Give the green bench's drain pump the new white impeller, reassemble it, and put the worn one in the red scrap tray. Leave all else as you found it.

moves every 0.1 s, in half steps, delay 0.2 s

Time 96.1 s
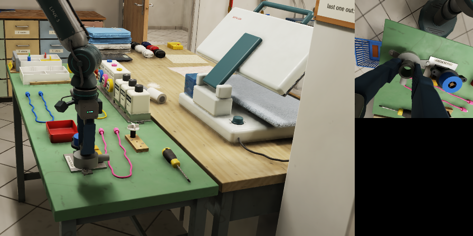C521 R447643533499600501458499591031e393500538

R498538499
R496518501
R496510501
hold
hold
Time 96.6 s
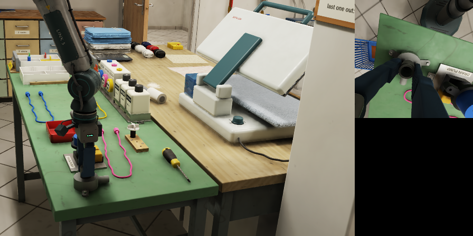C521 R448654532500600500458500591031e400506537

R497500501500500500514
hold
hold
hold
hold
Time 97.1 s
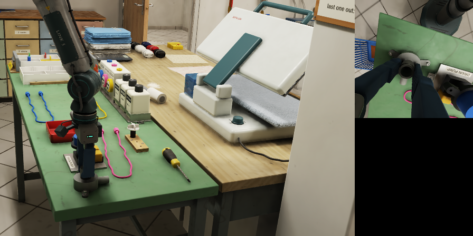C521 R448654532500600500458500591045e401506537

hold
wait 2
R497492503
R496484505500500500527
R496460507
R493438515
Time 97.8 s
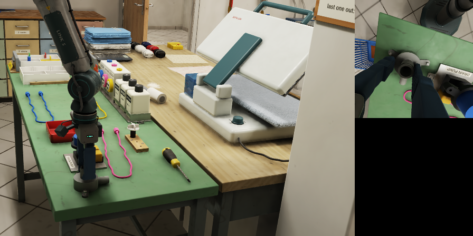C521 R448653533500600500458500591045e400505537

R483436543
R475446574
R470454600
R466458613
R465462617
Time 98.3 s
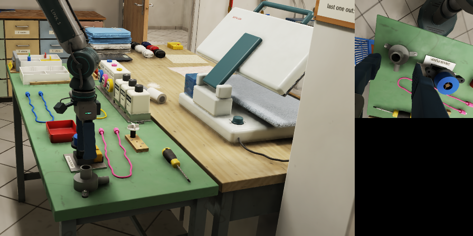C521 R443639547500600500458500591072e388496546

R464472612
R473502586
R483534556
R491552527
R497550508
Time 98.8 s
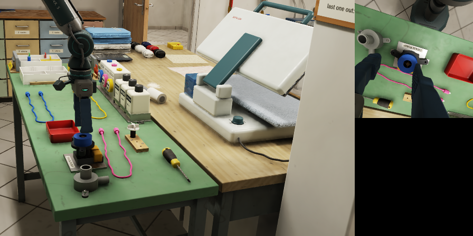C521 R436637571500600499458501591072e383494557

R499534496
R500518494
R497506497501500498500
R498500499501500498460
R497498501500500500460
